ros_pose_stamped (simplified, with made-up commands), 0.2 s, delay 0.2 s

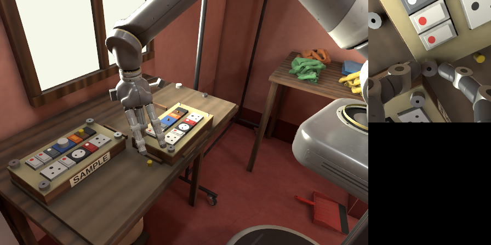R 561 327 93, -5 -5 -100, -98 21 4, 23, tips 0 -25 176, 30 125 157, 0 22 178, -30 125 157. Camera 4 662 566, 59 -57 -57, -66 -75 7
pose: {position: {x: 0.5613, y: 0.3266, z: 0.0932}, orientation: {x: 0.628, y: -0.777, z: 0.002, w: 0.034}}
gripper: {position: 0.0234}
thumb: {thumb_x: 0.0000, thumb_y: -0.0245, thumb_z: 0.1757}
index: {index_x: 0.0303, index_y: 0.1248, index_z: 0.1567}
middle: {middle_x: 0.0000, middle_y: 0.0222, middle_z: 0.1777}
ring: {ring_x: -0.0303, ring_y: 0.1246, ring_z: 0.1568}

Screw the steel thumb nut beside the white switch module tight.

pose: {position: {x: 0.5617, y: 0.3258, z: 0.0931}, orientation: {x: 0.622, y: -0.783, z: 0.002, w: 0.034}}
gripper: {position: 0.0060}
thumb: {thumb_x: 0.0000, thumb_y: -0.0181, thumb_z: 0.1739}
index: {index_x: 0.0303, index_y: 0.1198, index_z: 0.1607}
middle: {middle_x: 0.0000, middle_y: 0.0131, middle_z: 0.1750}
ring: {ring_x: -0.0303, ring_y: 0.1197, ring_z: 0.1608}
